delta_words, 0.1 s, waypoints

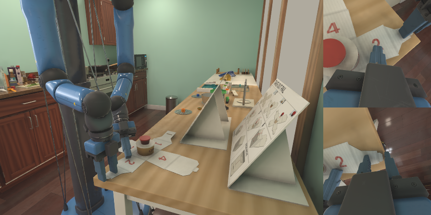R -173 359 528, 3 100 4, -56 5 -83, 35. L -128 356 635, 29 66 -69, -92 0 -38, 0. Base. Camera 376, 0 27 96, 100 2 0

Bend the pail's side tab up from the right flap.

R right 3 down 2 away 3 cw 1 L down 3 away 1 tipaway 1 open 4 B500500500
